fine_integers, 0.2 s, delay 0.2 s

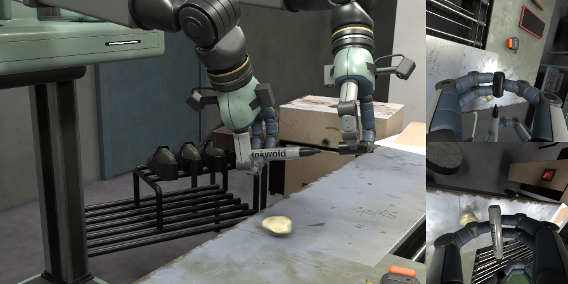R 660 -38 97, 3 48 -87, -29 84 46, 10, tips 0 -16 130, 12 12 129, -12 12 129. L 794 -10 127, 28 -42 -86, 14 -87 47, 11, tips 0 17 129, 12 -12 129, -12 -12 129. Camera 1060 -667 327, -60 76 -26, 78 62 0
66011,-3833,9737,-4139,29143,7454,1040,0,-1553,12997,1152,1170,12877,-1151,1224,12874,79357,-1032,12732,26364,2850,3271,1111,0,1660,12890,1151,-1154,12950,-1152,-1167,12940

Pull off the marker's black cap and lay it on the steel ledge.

65913,-4165,9608,-4080,29227,7282,0,0,542,11403,1151,-340,12067,-1151,-285,12154,79517,-795,12684,26442,2862,3217,0,0,-229,11668,1151,440,12032,-1151,351,12060
